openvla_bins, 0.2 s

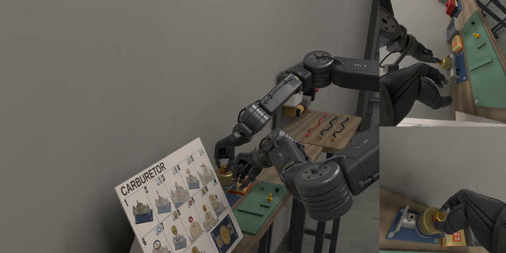R 106 125 1594, -5 96 27, -70 -23 68, 11, tips 13 23 104, 14 56 106, 5 37 54, -7 33 49, -18 33 45. L 144 158 1437, -50 82 30, 12 40 -91, 26, tips 12 -20 104, 20 -59 105, 5 -59 105, -8 -34 55, -18 -33 50. Base. Camera 661, 5 -96 -27

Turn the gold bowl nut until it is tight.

128 128 128 133 48 105 62 128 124 128 127 132 128 128 127 132 128 127 131 128 128 128 128 128 128 128 128 128 82 128 128 128 128 128 128 128 128 128 128 128 128 128 128 128 128 128 128
